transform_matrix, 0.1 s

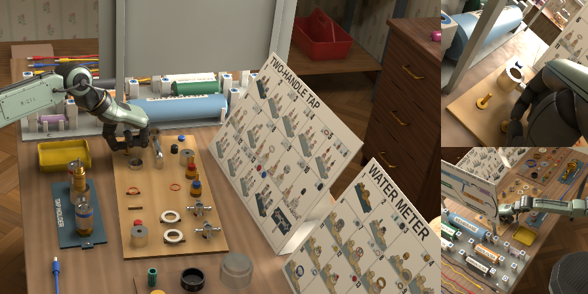R 548 358 25, 6 2 -100, 94 34 6, 0, tips 22 44 128, 25 64 130, 8 52 86, -13 49 76. Base. Camera 620 -978 929, 10 83 -55, 99 -6 9
matrix: -0.340 0.939 0.057 0.548 0.940 0.339 0.017 0.358 -0.003 0.060 -0.998 0.025; gripper: 0.000; thumb: 0.022 0.044 0.128; index: 0.025 0.064 0.130; middle: 0.008 0.052 0.086; ring: -0.013 0.049 0.076
base: 0.000 0.000 0.000

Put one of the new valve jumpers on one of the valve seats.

matrix: -0.340 0.939 0.057 0.547 0.940 0.339 0.017 0.356 -0.003 0.060 -0.998 0.036; thumb: 0.023 0.049 0.126; index: 0.026 0.059 0.128; middle: 0.008 0.052 0.082; ring: -0.013 0.049 0.074
